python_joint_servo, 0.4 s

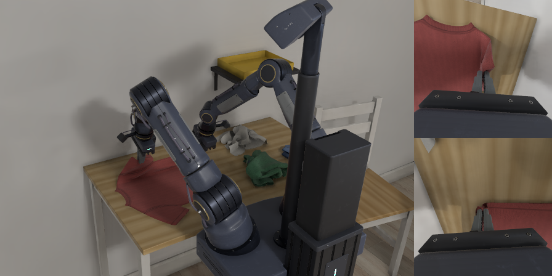R joints -24 53 -7 85 -33 36 -48, 582 -43 43, 30 0 -95, -95 -2 -30, 2. L joints 4 35 8 93 -39 41 -63, 568 223 101, 30 0 -95, 95 1 30, 4. Torso joints 437. Base. Camera -842 782 985, 76 -45 -47, -51 -86 2
right.servo_j([-0.413, 0.925, -0.119, 1.483, -0.572, 0.630, -0.845])
right.gripper.move(0.002)
left.servo_j([0.074, 0.604, 0.137, 1.626, -0.680, 0.713, -1.107])
left.gripper.move(0.004)
torso.move(0.437)
base.move(0.000, 0.000, 0.000)

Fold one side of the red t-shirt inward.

right.servo_j([-0.540, 0.908, -0.269, 1.632, -0.675, 0.414, -0.670])
right.gripper.move(0.000)
left.servo_j([-0.021, 0.526, -0.025, 1.897, -0.891, 0.408, -0.858])
left.gripper.move(0.006)
